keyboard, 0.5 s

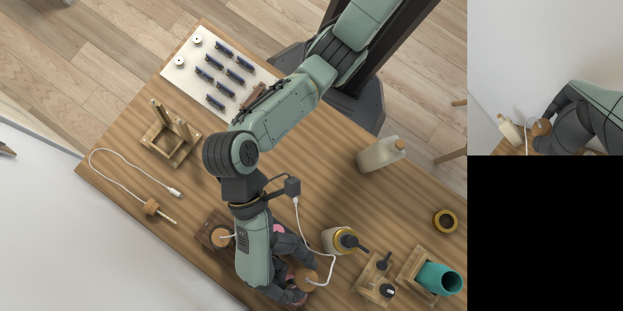R 120 715 -78, 73 58 -36, -44 1 -90, 18, tips 20 30 149, 20 80 150, 8 54 75, -13 51 68. Camera 1032, 0 98 19, 100 0 0

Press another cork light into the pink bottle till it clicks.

> d5 f48 s44 x16
